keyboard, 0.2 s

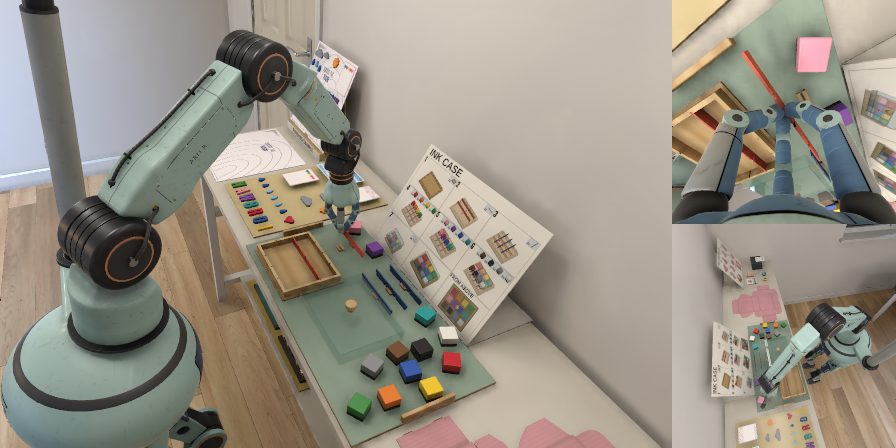R 45 770 1044, 5 100 2, 83 -3 -56, 0, tips 0 -8 145, 9 4 147, -6 2 146. Base. Camera 836, 2 59 81, 100 -4 0

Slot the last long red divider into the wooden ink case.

> a43 r8 s26 k1
